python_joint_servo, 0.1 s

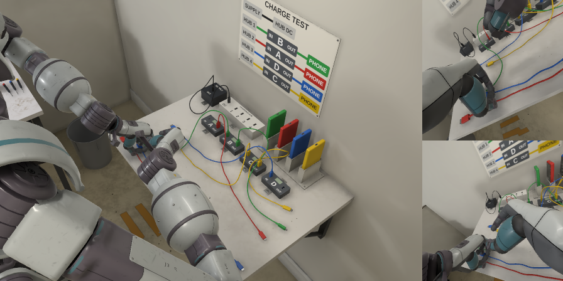R joints 52 42 -80 129 3 -44 123, 462 124 954, -4 84 -55, 100 1 -6, 14, tips 21 34 153, 23 82 154, 9 54 93. L joints 59 66 -94 132 6 -66 90, 441 222 811, 0 0 -100, -100 -1 0, 0, tips 24 -48 133, 28 -66 136, 9 -54 91. Torso joints 543. Base. Camera 73 -696 1882, 41 55 -73, 80 -60 0
right.servo_j([0.916, 0.741, -1.403, 2.255, 0.045, -0.769, 2.140])
right.gripper.move(0.014)
right.move_thumb(0.021, 0.034, 0.153)
right.move_index(0.023, 0.082, 0.154)
right.move_middle(0.009, 0.054, 0.093)
left.servo_j([1.030, 1.144, -1.639, 2.303, 0.112, -1.160, 1.562])
left.gripper.move(0.000)
left.move_thumb(0.024, -0.048, 0.133)
left.move_index(0.028, -0.066, 0.136)
left.move_middle(0.009, -0.054, 0.091)
torso.move(0.543)
base.move(0.000, 0.000, 0.000)

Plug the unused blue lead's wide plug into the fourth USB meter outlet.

right.servo_j([0.920, 0.741, -1.402, 2.259, 0.047, -0.772, 2.138])
right.move_index(0.023, 0.082, 0.155)
right.move_middle(0.009, 0.055, 0.092)
left.servo_j([1.067, 1.110, -1.658, 2.278, 0.129, -1.168, 1.566])
left.move_thumb(0.025, -0.054, 0.130)
left.move_index(0.030, -0.059, 0.132)
left.move_middle(0.009, -0.054, 0.087)
torso.move(0.542)
